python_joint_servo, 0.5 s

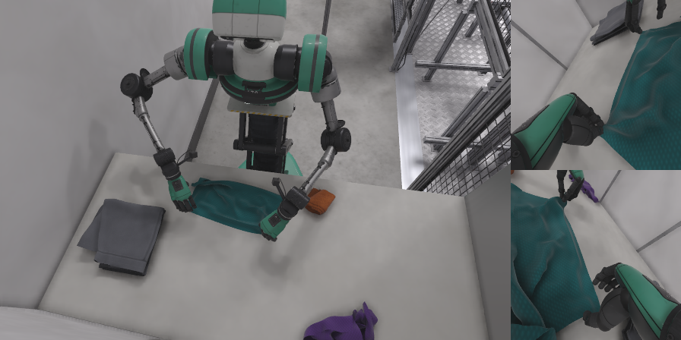R joints 42 67 -60 111 61 -44 10, 460 -217 888, 0 1 -100, 83 56 0, 52, tips 15 13 124, 21 80 125, 4 80 125, -13 80 122, -28 83 109. L joints 29 24 -24 93 47 -72 -23, 531 126 893, 1 -1 -100, -69 73 -1, 0, tips 15 -41 124, 22 -52 126, 3 -49 127, -13 -47 122, -28 -49 110. Torso joints 324. Base. Camera 855 219 1950, -47 -16 -87, -20 98 -8
right.servo_j([0.735, 1.173, -1.043, 1.945, 1.064, -0.759, 0.179])
right.gripper.move(0.052)
right.move_thumb(0.015, 0.013, 0.124)
right.move_index(0.021, 0.080, 0.125)
right.move_middle(0.004, 0.080, 0.125)
right.move_ring(-0.013, 0.080, 0.122)
right.move_little(-0.028, 0.083, 0.109)
left.servo_j([0.508, 0.422, -0.415, 1.617, 0.822, -1.256, -0.397])
left.gripper.move(0.000)
left.move_thumb(0.015, -0.041, 0.124)
left.move_index(0.022, -0.052, 0.126)
left.move_middle(0.003, -0.049, 0.127)
left.move_ring(-0.013, -0.047, 0.122)
left.move_little(-0.028, -0.049, 0.110)
torso.move(0.324)
base.move(0.000, 0.000, 0.000)

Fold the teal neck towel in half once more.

right.servo_j([0.727, 1.164, -1.048, 1.932, 1.055, -0.747, 0.177])
right.move_little(-0.027, 0.083, 0.109)
left.servo_j([0.507, 0.422, -0.415, 1.617, 0.822, -1.255, -0.397])
left.move_thumb(0.020, -0.079, 0.102)
left.move_index(0.018, -0.028, 0.114)
left.move_middle(0.005, -0.036, 0.119)
